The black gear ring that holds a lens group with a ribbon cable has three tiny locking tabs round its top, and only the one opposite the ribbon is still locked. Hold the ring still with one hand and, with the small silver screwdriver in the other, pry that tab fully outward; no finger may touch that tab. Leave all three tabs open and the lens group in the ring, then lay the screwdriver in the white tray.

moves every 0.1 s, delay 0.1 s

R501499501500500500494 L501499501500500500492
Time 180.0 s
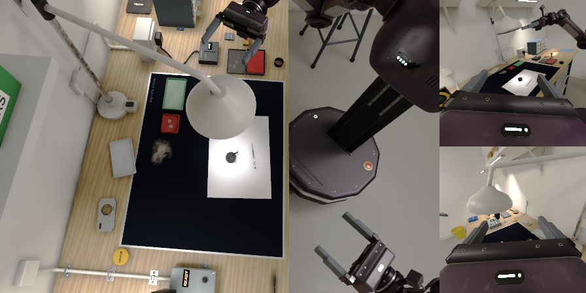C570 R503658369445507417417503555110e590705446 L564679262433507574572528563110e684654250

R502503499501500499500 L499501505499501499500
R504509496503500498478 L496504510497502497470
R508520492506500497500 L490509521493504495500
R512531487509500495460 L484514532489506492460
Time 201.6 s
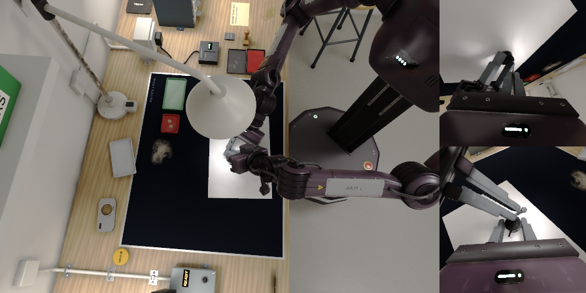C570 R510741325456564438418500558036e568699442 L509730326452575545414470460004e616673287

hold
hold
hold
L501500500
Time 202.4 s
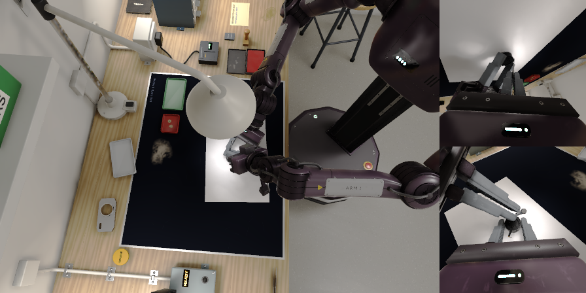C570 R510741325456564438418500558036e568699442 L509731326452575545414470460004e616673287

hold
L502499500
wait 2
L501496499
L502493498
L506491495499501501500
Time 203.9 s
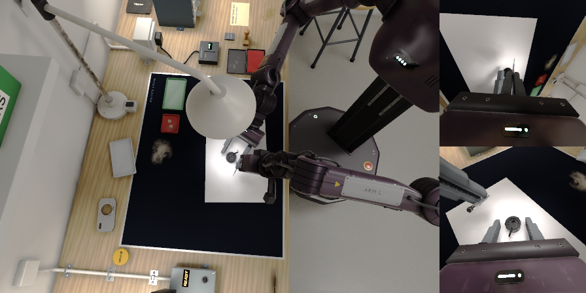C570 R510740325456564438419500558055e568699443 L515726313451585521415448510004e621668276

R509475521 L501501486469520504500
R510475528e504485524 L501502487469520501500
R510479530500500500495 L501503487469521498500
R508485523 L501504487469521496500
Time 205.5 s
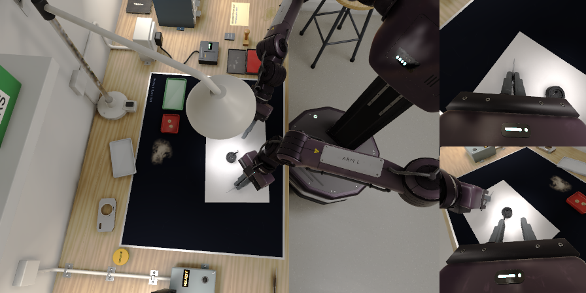C570 R515726341455564438418499558035e570688459 L515742301450582472450500587011e611658284

hold
hold
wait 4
L502493500
L504485500500500501505
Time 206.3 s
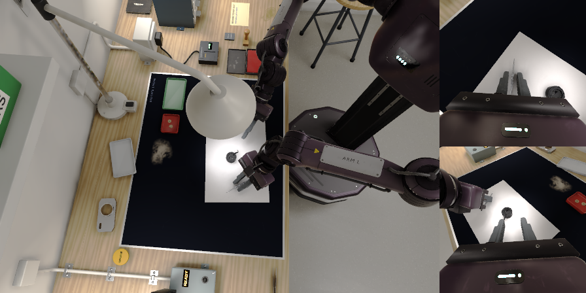C570 R515726341455564438419499558035e570688458 L515742301450582472450500587017e611658284

L510477495499500502500
R502499499500500500497 L517473487498501503510
R503499494500502500500 L526475477497502506500
R504500487500505500500 L534481468496502508506
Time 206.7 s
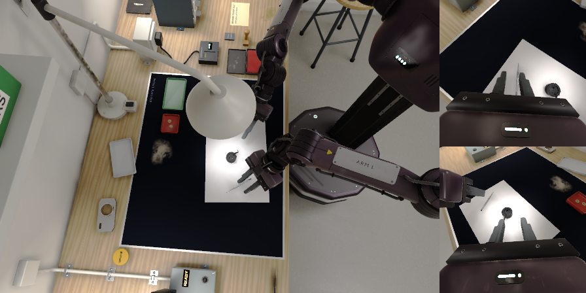C570 R515726340455564438419500558035e570688458 L520732298446579471451500587027e615654277

R505501475500509500500 L538484464496502509500
R507502466500512500500 L538485465495503509505
R508502461500514500495 L536485467495503508500
R510502459500515500500 L534486470496502507504
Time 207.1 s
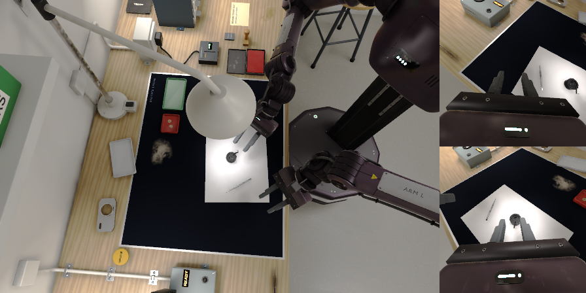C570 R517727328447565445428500570027e570697448 L536725282435569468455499589038e634647260

R510503460500516500496 L530488473497502507500e541483483
R508505462500516501500e463497438 L527489476497502507500
R506508467500514501500e472496439 L523490480497501506500
R505516474500509500500e489499454 L518493485498501504500
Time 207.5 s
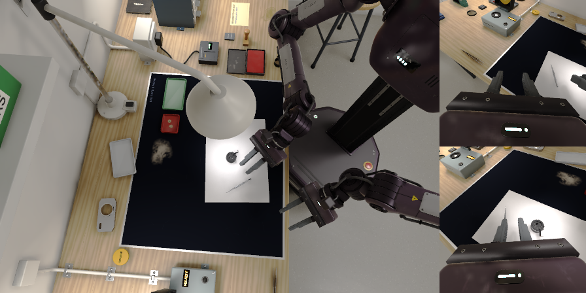C570 R520730311435565459447500585023e556699425 L549720270428560466457499590042e653640251

R501520483500504500500e502503473 L511494491498501502500
R500519493e507506488 L505496497
R499513499e507505496
Re505503498
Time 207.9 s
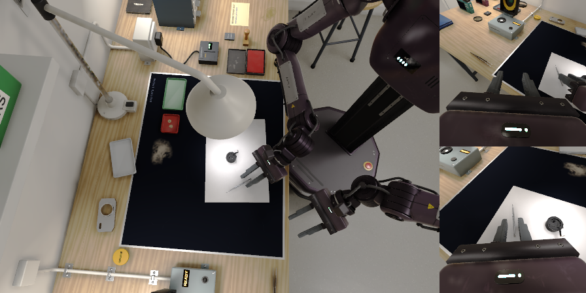C570 R520738304433565464452499588023e554699412 L553718267426558466458500591042e660638249

R500501501500500500500
L501500500500500501500
hold
hold
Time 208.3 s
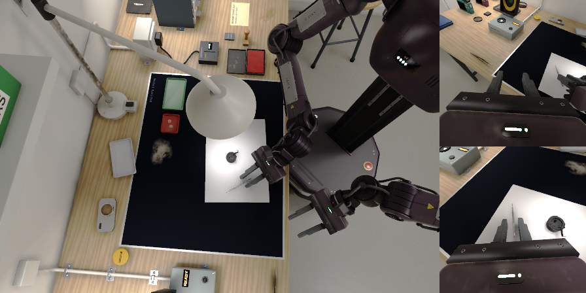C570 R520739304433565464452499588023e555699411 L552718266425557466458500591042e660638249

R501499501
hold
hold
R500499501 L500500501
L499500502
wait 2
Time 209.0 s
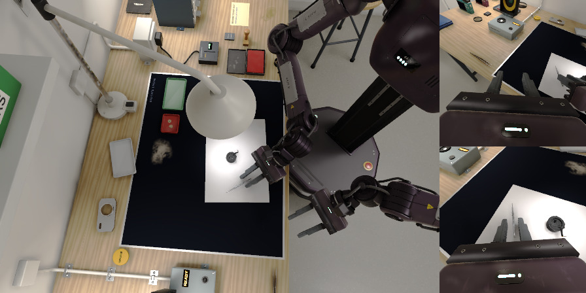C570 R520739304433565464452499588023e555699412 L552718267425557466458500591042e660638249

hold
R500501501
R499503500500501500500
R499504499
R500504499
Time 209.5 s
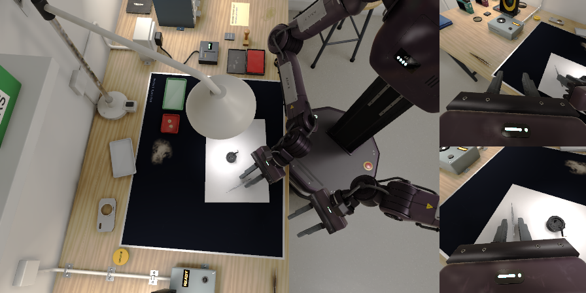C570 R520740304433565464453499588023e555700411 L552718267425557466458500591042e660638249

R500505500
R501504501
R501502501
hold
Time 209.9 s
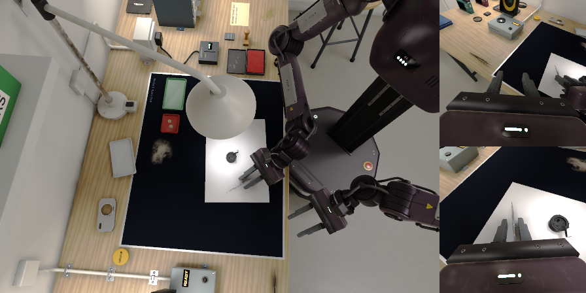C570 R519742303433565464453499588023e556700411 L552718267425557466458500591042e660638249

R500501500
R500502501
R501503501
R500499501
hold
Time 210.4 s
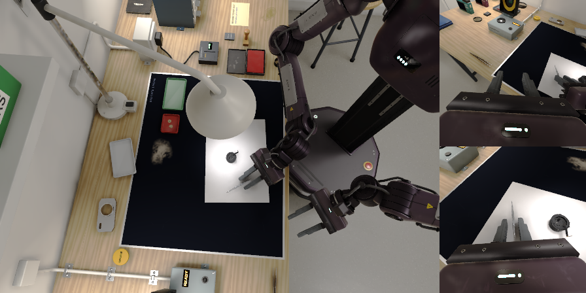C570 R519742303432564464453500588023e556700411 L552718267425557466458500591042e660638249

hold
hold
hold
hold
R501499501
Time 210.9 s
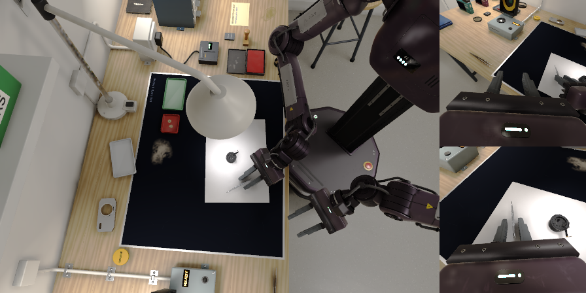C570 R519742303433565464453499588023e556700411 L552718267425557466458500591042e660638249

R501499501500501500495
hold
hold
hold
R501499501499500500495
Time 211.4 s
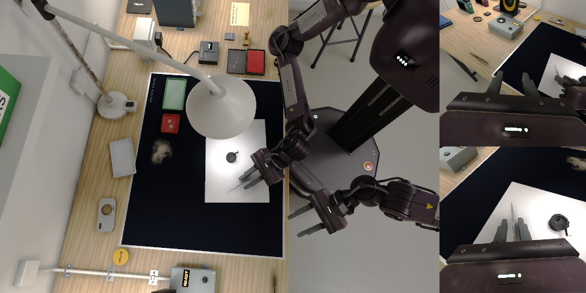C570 R519742303432565465454499589018e556700410 L552718267425557466458500591042e660638249

hold
R500499501500500500496
hold
R501499500500500501497
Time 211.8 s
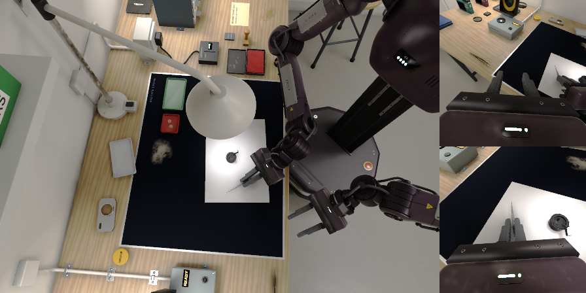C570 R519742303432565465454500589008e556700410 L552718267425557466458500591042e660638249

hold
hold
hold
R500499501500500500497
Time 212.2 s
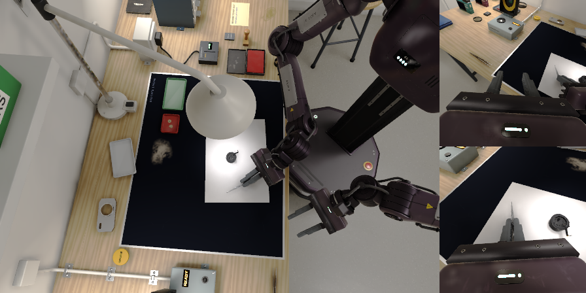C570 R519742303432564465454499589004e555700410 L552718267425557466458500591042e660638249

R500496501
R501493501
R501486501500500500505
R501481501
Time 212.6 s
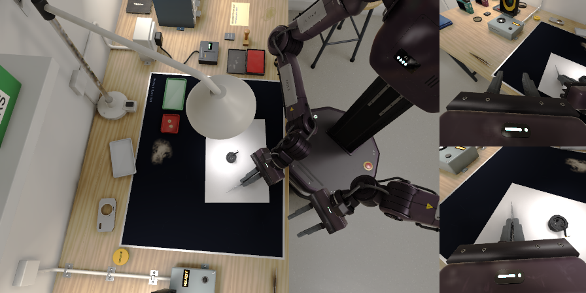C570 R519741303432564465454499589004e555699410 L552718267425557466458500591042e660638249

R500480501
R500482501
R500489501
R501496500
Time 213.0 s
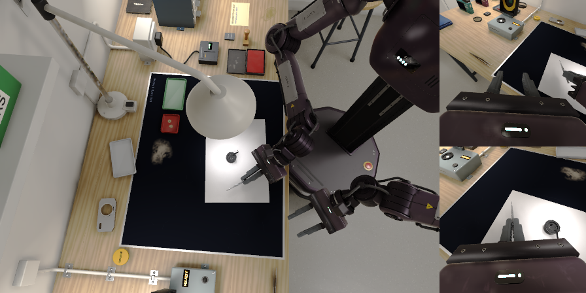C570 R519733304432564465453499589004e552697410 L552718267425557466458500591042e660638249

hold
hold
hold
R493498503501498501500
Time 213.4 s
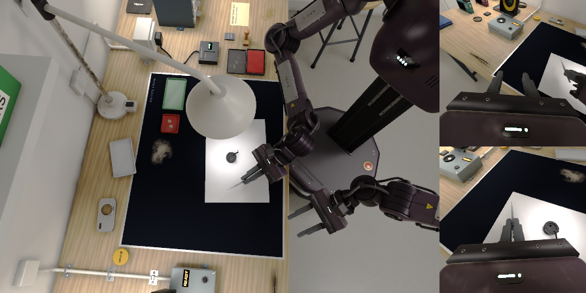C570 R519732303432564465454499589004e552697410 L552718267425557466458500591042e660638249

R484497506502496502500
R473495510504493503500
R464494513506491504500
R457493514507489505500e514509514
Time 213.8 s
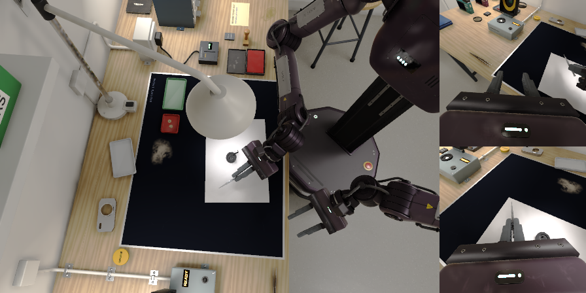C570 R510730306433564463447493584004e554699415 L552718267425557466458500591042e660638249

R454493515507488505500
R454493515507489505500
R453492515507489506500
R453492516507488506500
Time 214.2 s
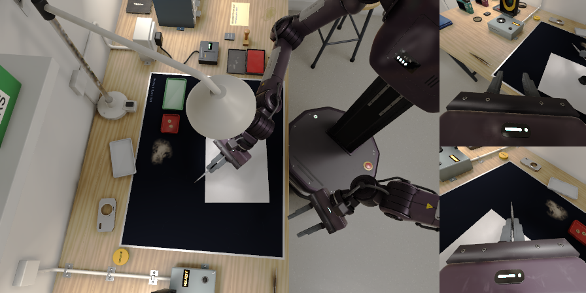C570 R490728312434563459434479573004e558701420 L552718267425557466458500591042e660638249

R454492516507488505500
R455494517507489506500e479482502
R455494518507489507500
R456495519507488507500e476476503
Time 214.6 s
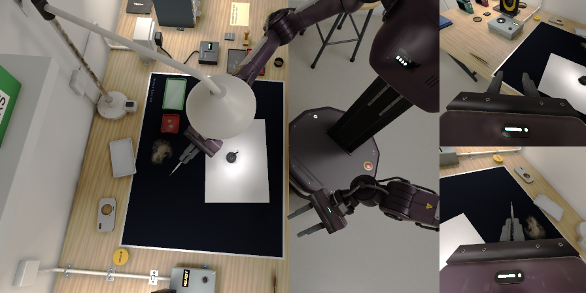C570 R469725320436562454426465557004e552696421 L552718267425557466458500591042e660638249

R456495520507488507500e475473502
R456495520507488507500e474469501
R456495520508488507500e474466497
R458495520507489507500e476466493
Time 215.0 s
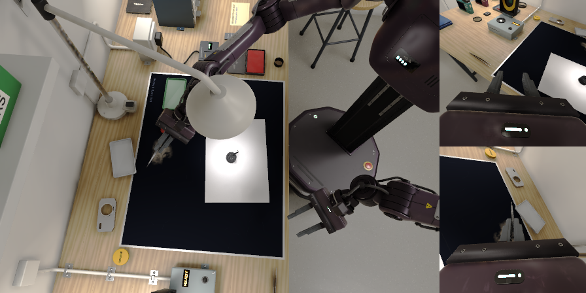C570 R449724328439561450421452538004e541684424 L552718267425557466458500591042e660638249

R462496518506490506500e480469489
R472496514505492505500e486477487
R483496509503495503500e491485488
R493497504502498502500e496492492
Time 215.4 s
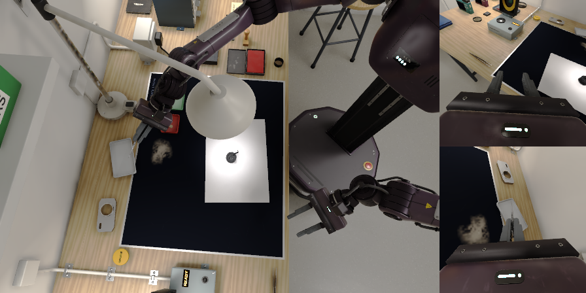C570 R433723335441561447421443522004e533671421 L552718267425557466458500591042e660638249

hold
R502499500
hold
hold
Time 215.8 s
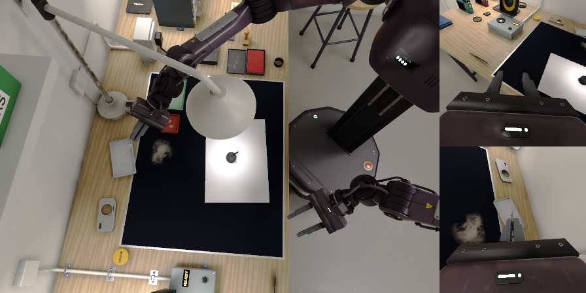C570 R432723336441561447421442521004e532668420 L552718267425557466458500591042e660638249

hold
hold
hold
R503498499
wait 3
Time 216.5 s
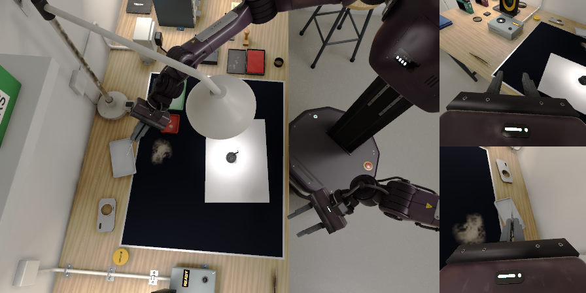C570 R432723336441561447421442521004e532669420 L552718267425557466458500591042e660638249

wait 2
Re499503497 Le500503500
Re498505498 L501498500e501505500
R502498500e498506498 L501498500e502506500
Re498507498 Le502507500
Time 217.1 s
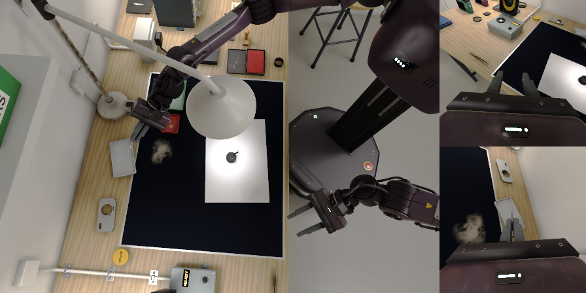C570 R432723336441561447421442521004e532670421 L552718267425557466458500591042e661639249

Re498508498 Le502508500
R501497500e498509498 Le503509500
Re498510498 Le503510500
Re498512498 Le503512500
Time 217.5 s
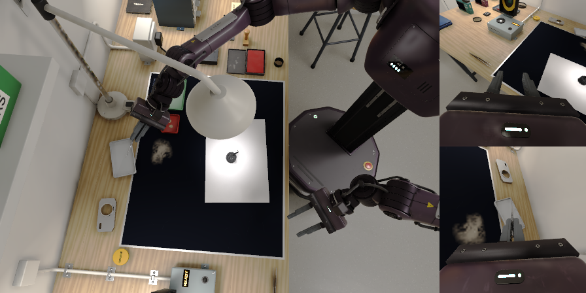C570 R432722336441561447421442521004e531673422 L552718267425557466458500591042e662643249

Re498513499 Le503512500
Re497513499 Le502512500
Re497514498 L501498500e502513501
Re497514497 Le502514501
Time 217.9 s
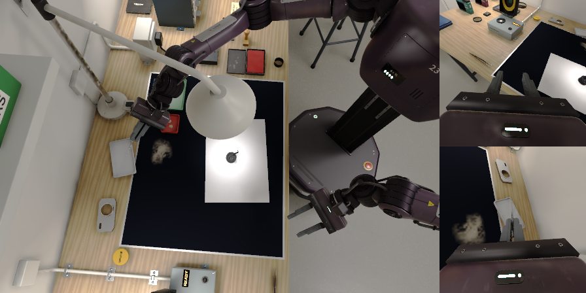C570 R432722336441561447421442521004e530679423 L552718267425557466458500591042e664648249

Re497514497 Le501513501
Re497514497 Le501513501
Re497515496 Le501513501
Re497515496 Le500513501
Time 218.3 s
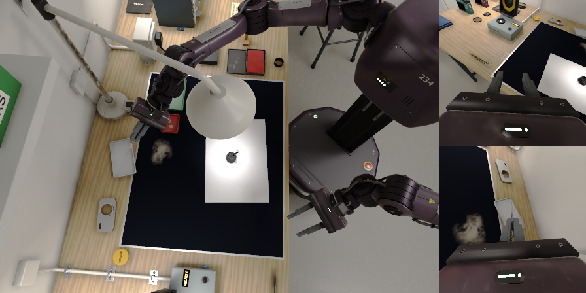C570 R432722336441561447421442521004e529685424 L552718267425557466458500591042e666654249

Re497514495 Le500513501
Re497513495 Le500513501
Re497513495 Le500512502
Re497513494 L502500500e500512502
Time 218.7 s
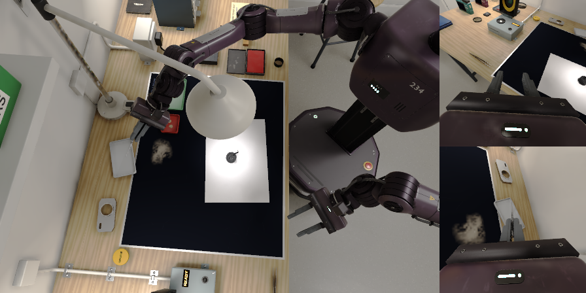C570 R432722336441561447421442521004e528691423 L552718267425557466458500591042e667659250

Re498512494 Le500511502
Re498511494 Le499510501
R502499500e498510494 Le499510501
Re498509495 L501500500e499509502
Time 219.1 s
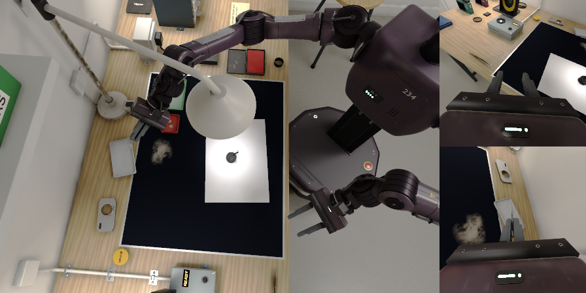C570 R432722336441561447421442521004e528696422 L552718267425557466458500591042e667664251

Re498507495 Le499508501
Re499506495 Le499507501
R502499500
Re499504496 Le499504501
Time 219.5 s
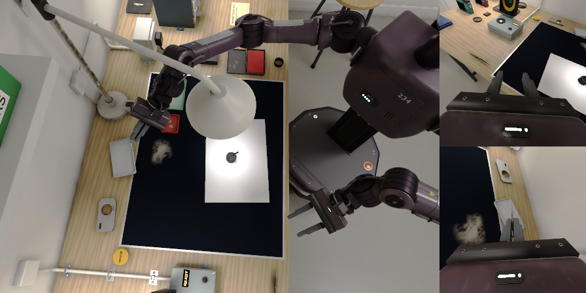C570 R432722336441561447421442521004e527700422 L552718267425557466458500591042e667667251

R501500500 L501500500
R501500500
hold
hold
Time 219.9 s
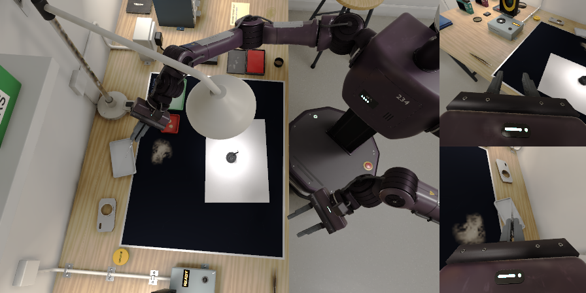C570 R432723336441561447421442521004e527701421 L552718267425557466458500591042e668668252

R498503499
R492508498499501499500
R485515496499501497500
R480520494499501497500
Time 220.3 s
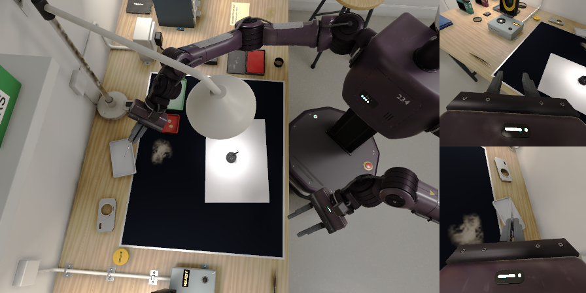C570 R429725335442561447421443522004e527701419 L552718267425557466458500591042e668668252

R479522494499502497500
R483522495499502498500
R491517497499501499500e500492478
R498512500
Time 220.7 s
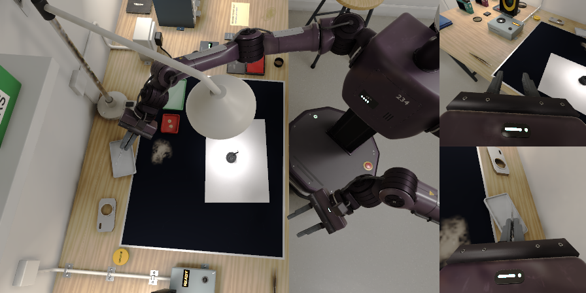C570 R420736332444563447418447524004e526699407 L552718267425557466458500591042e667668252

R501507502
R502507501
R502504500
hold
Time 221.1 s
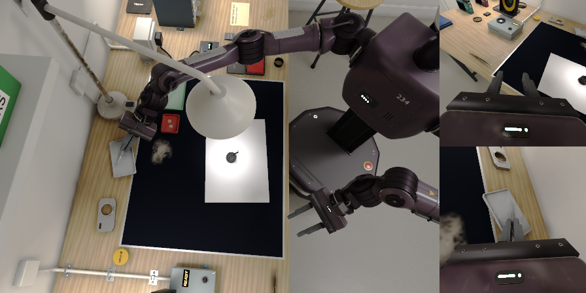C570 R420739333443563447419447525004e526698405 L552718267425557466458500591042e668668252

hold
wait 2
R502498500500500500510
hold
hold
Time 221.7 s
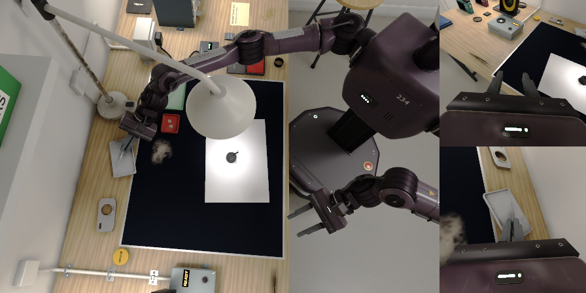C570 R420740333443563447418448525004e526698405 L552718267425557466458500591042e668668251

hold
hold
hold
hold
